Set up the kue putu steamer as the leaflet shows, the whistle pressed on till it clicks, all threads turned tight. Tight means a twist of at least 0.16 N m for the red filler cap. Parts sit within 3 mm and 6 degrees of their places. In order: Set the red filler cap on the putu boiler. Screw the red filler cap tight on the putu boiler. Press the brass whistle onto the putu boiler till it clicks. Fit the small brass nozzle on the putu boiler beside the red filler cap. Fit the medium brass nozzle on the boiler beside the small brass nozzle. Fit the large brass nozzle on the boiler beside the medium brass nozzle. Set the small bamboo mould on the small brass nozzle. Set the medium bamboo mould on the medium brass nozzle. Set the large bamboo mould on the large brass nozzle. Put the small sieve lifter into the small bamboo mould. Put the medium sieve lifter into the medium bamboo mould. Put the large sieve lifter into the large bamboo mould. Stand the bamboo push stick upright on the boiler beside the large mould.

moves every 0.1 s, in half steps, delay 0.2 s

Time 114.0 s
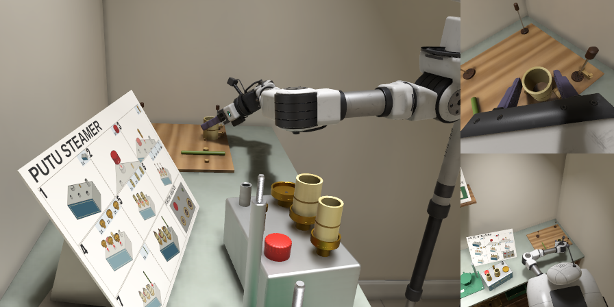C522 R489606576424557531538500592051e541558468

hold
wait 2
Re502514496
Re505540494
R500502500e508556497
Re510558498
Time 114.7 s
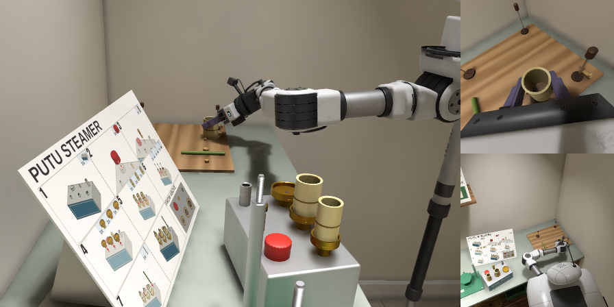C522 R489606576424556531538500592049e541562468

Re513560497
R499496502500500500504e513556502
R499480502
R498458495
R499438475
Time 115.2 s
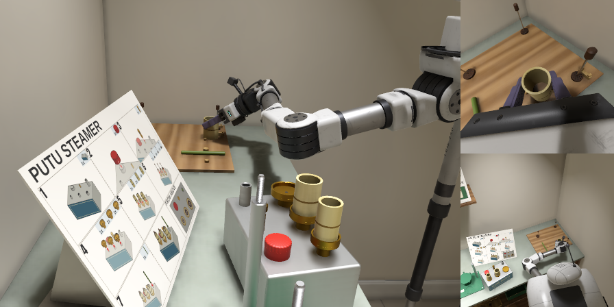C522 R489604576424557531538500593049e544575468

R501428453500498500500
R506432429500494500500
R511442411500490500500
R513450402500486500500
R514458395500484500500e529478427
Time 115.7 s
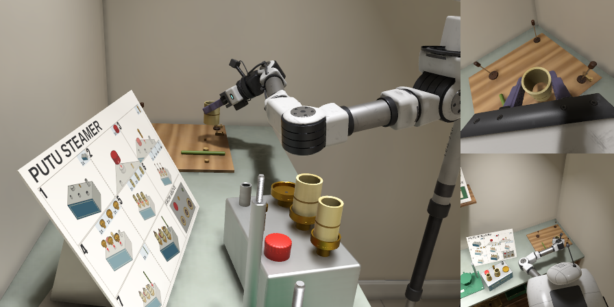C522 R490587561422556528534500594049e546567456

R517462394500482500500
R518464393501480498500
R518468393499480497500
R519470391498480499500
R521470390500480500500
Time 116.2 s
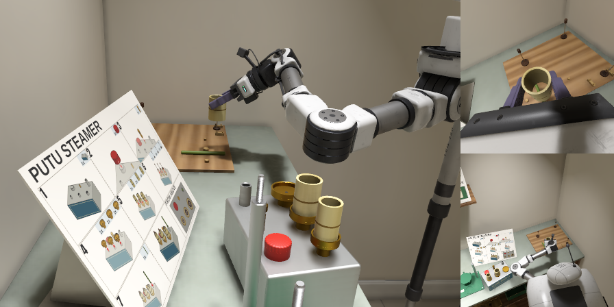C522 R495576533419557515518500598049e555564437

R521472390500482500500
R521476390500482500500e563490435
R523476391500480500500
R524476389498480499500
R524480389498480499500
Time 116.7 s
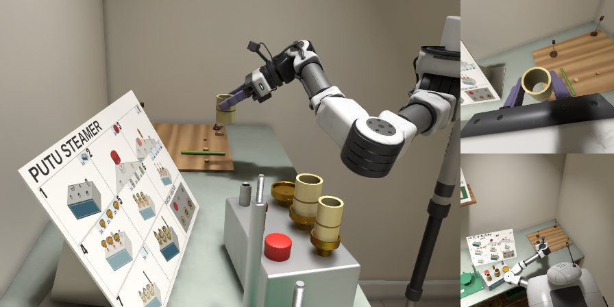C522 R501569503417556501501499600049e572562419

R526482390500482500500
R528482391500482500500
R526484390500480500500
R528486391500480500500
R528488389500482500500
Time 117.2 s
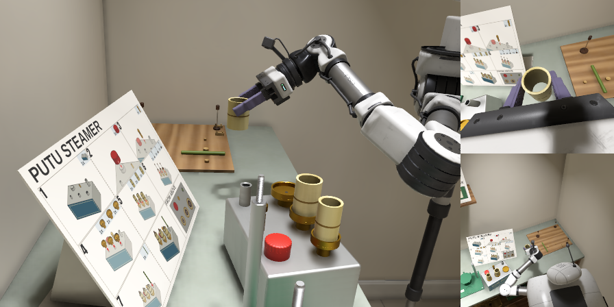C522 R508564473418556487484500599049e594564406

R530488390500482500500
R532492391500480500500e590506480
R534496392498480499500e588510486
R538502392498482499500e588520494
R541508395500486500500e590530503
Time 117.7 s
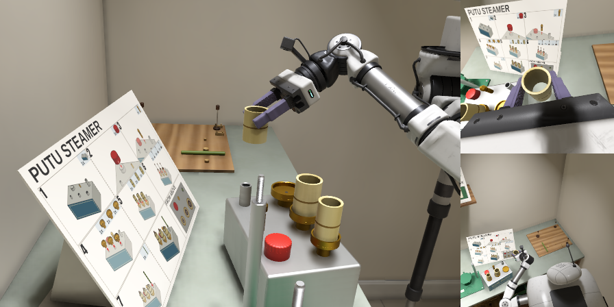C522 R517561443422556472467500594049e618567400

R544520403500488500500e591538510
R544528421500492500500e587540514
R536532451500496500500
R524530478
R512518495
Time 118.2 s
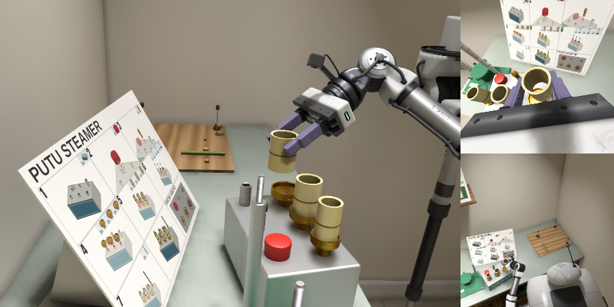C522 R528567420425556465458500591049e642577402

hold
hold
R500502500
R500512500
R500520500
R498522499
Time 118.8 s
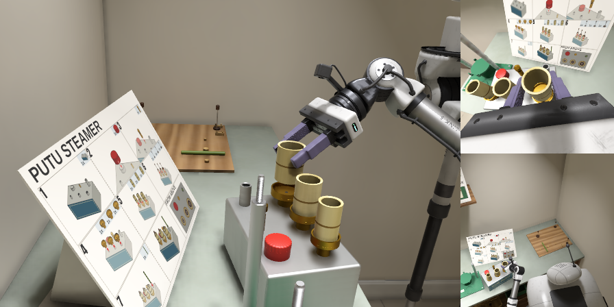C522 R530570420425556465458500591049e644580404

R500522500
R500522500
R500518500
R500510500
hold
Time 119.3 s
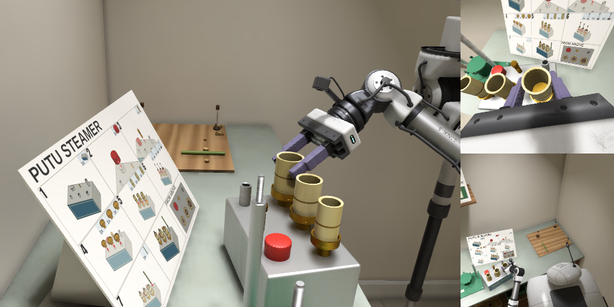C522 R530576420425556465458500591049e646584406

hold
R500504500501500498511
hold
hold
hold
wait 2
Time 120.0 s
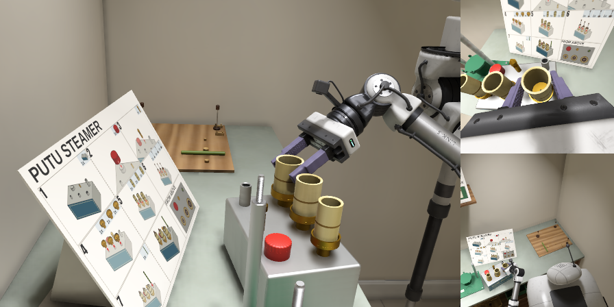C522 R530577420425557465458500591060e646585406

R500486500
R500468500
R491450504500500500494
R474434516
R462428537500502500494
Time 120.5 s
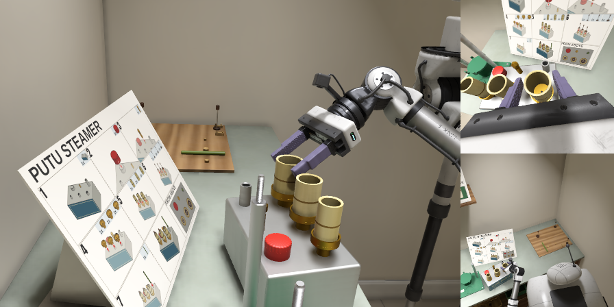C522 R529570420425557465458500591060e643580404

R460432563500506500494
R466444586499510502500
R472458600499512502500
R478470607500516500500e421448501
R483480610500518500494
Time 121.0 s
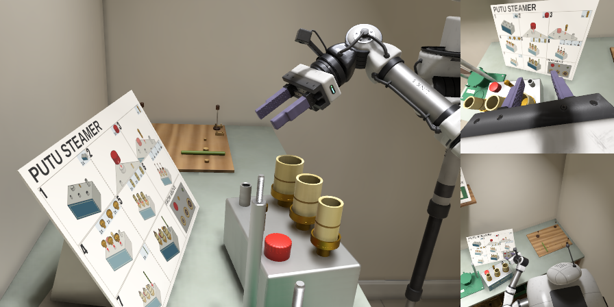C522 R520554438423556470464500593048e620564399

R487486612500516500500
R490494614500516500494
R490498614500518500500
R493500613500518500494
R495502614502518501500
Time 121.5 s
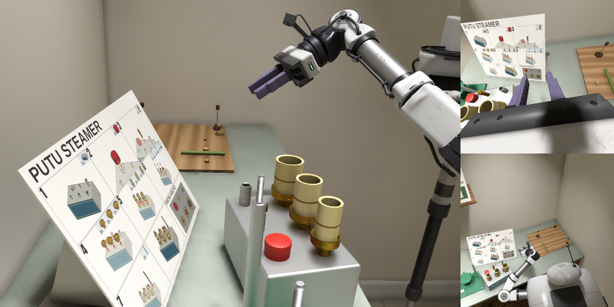C522 R516551468419556482479500598036e598552403

R495506614502518501500
R495510614500516500500
R498510613499516502500
R498514613499518502500
R496516612500518500500
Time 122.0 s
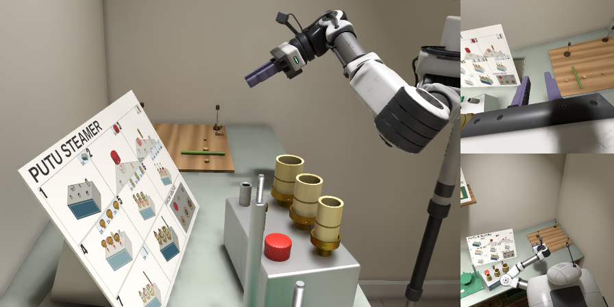C522 R515552500417556495494500600030e574545417

R496516612500518500500
R498518613502516501500
R498520613502516501500
R497522610500518500500
R497524610500518500500
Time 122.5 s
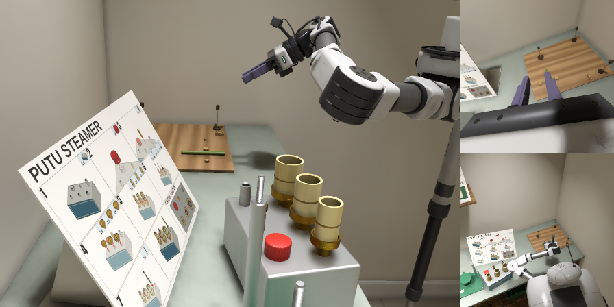C522 R513557530417555508510500599030e555541437

R497524610502518501500
R495526609502518501500
R493530608500518500500
R491534607500516500500
R488536606500512500500
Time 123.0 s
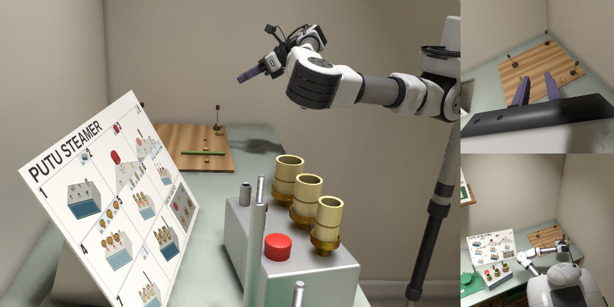C522 R512565560420556522526500597030e544542459

R485538602502508501500
R481542600502506501500
R476548593
R468552582
R467548562
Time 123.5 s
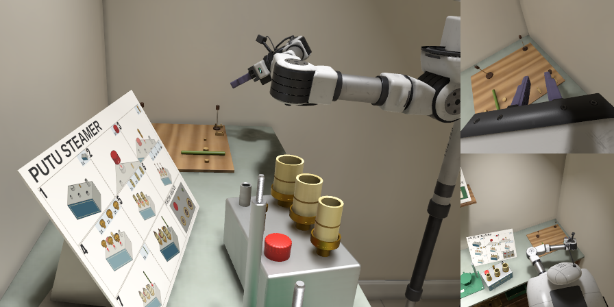C522 R507576588421555527533500595030e539548483

R471540537
R479524516
R489510504
hold
hold
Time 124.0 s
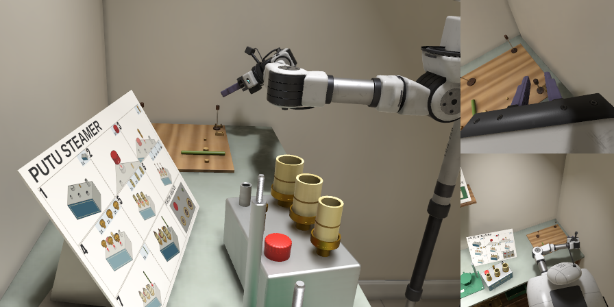C522 R501585598421555527533500594030e538552492

hold
R489518495
R479534492e496510489
R473546496
R473548500
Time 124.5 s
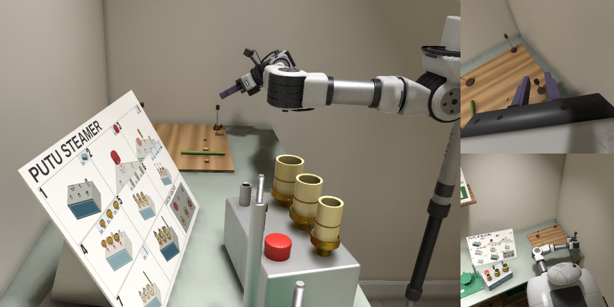C522 R499588597421555527533500594030e538554490

R479542503
R485528504
hold
R500504500
hold
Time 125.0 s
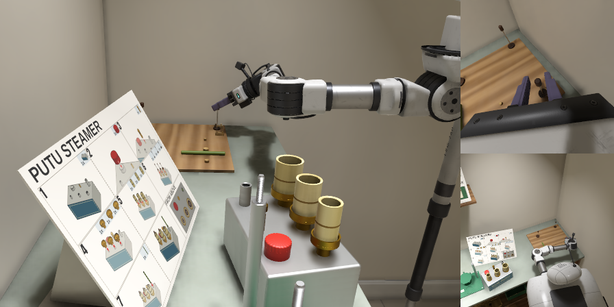C522 R494597597421555527533500594030e539558491

R500500500500500500470
hold
hold
hold
hold
hold
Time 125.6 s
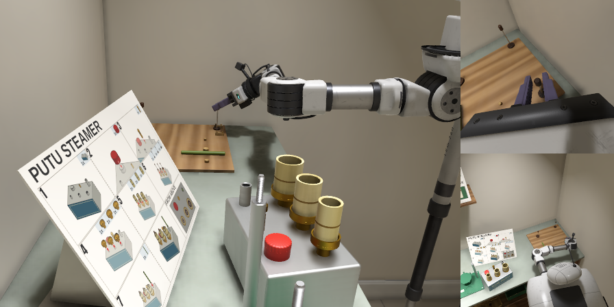C522 R494597597421555528533500594012e539558491

hold
hold
R500480500
R500458496
R500438478
R502430456500498500500
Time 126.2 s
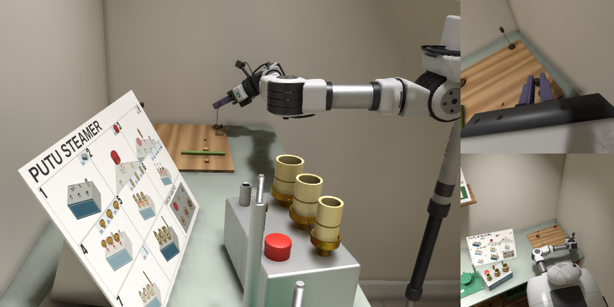C522 R494593597421555527533500594012e538556490

R504434428500496500500
R509444411500494500500e507462423
R511452401500490500500e511464419
R515454398498486499500e514476422
R517458394498482499500e518478424
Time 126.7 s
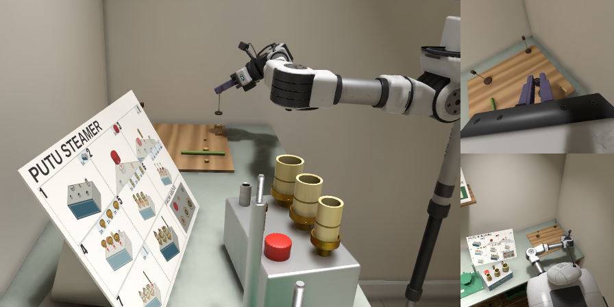C522 R496576577420555524529500596012e540547473

R516464392500482500500
R516466392500482500500
R518468393498480499500
R519468391498480499500
R517470390500480500500
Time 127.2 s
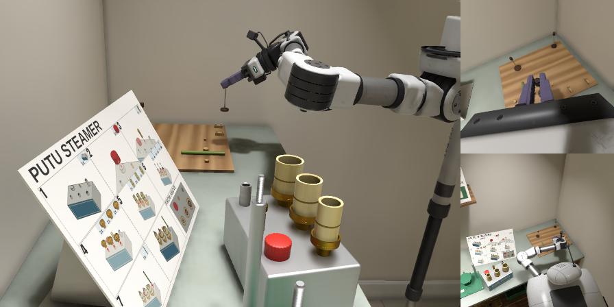C522 R501566548417555511513500599012e546542452

R518472388501480498500
R519472389501480498500
R521474390498482499500
R521474390498482499500e569470425
R519476389500480500500e579458426
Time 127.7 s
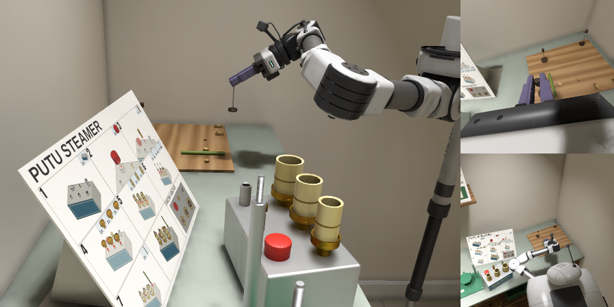C522 R506558518417555497496500600012e559540432

R519476389500480500500e581474431
R521476390500482500500
R521478390501482498500
R522478388500480500500
R524480389498480499500
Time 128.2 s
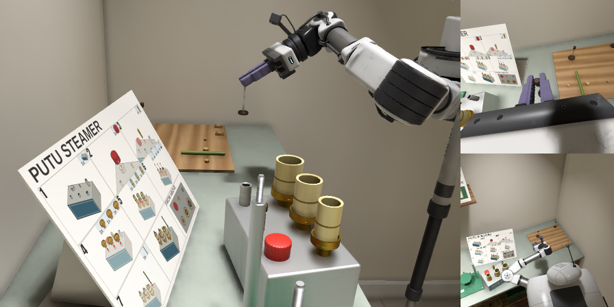C522 R512551488419555483479499598012e582536413

R524480389498482499500
R522480388500482500500
R524482389500480500500
R523482391500480500500
R523482391500482500500
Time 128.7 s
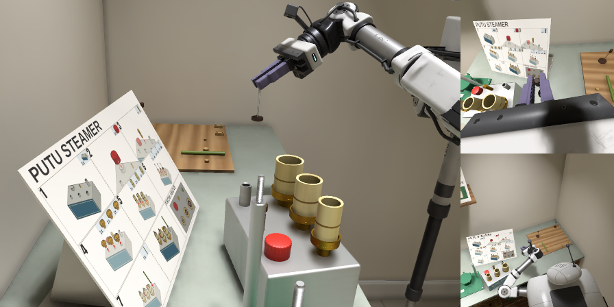C522 R519546458423556469462500592012e605542402

R526484390500482500500
R527486388498482499500
R527488388498482499500
R528490389499482502500
R528492389499482502500
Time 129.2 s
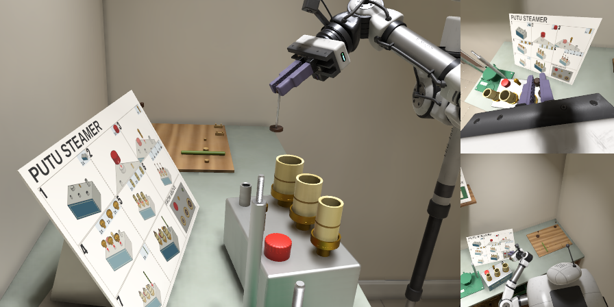C522 R526542428430556456447500585012e627548398

R530494390500484500500e565516503
R529500392500486500500
R531506397500490500500
R531514406500494500500
R527518433e527550509
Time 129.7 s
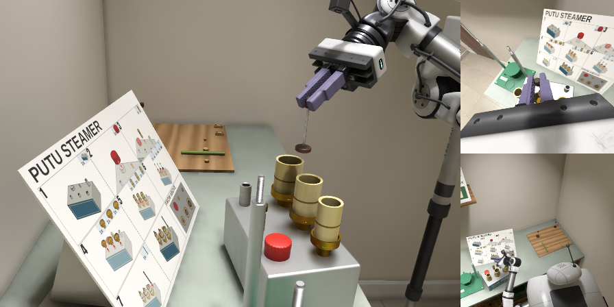C522 R535541398436556447436500577012e644554399

R520520461499498502500e510558507
R508514484e496536504
R502506496
hold
hold
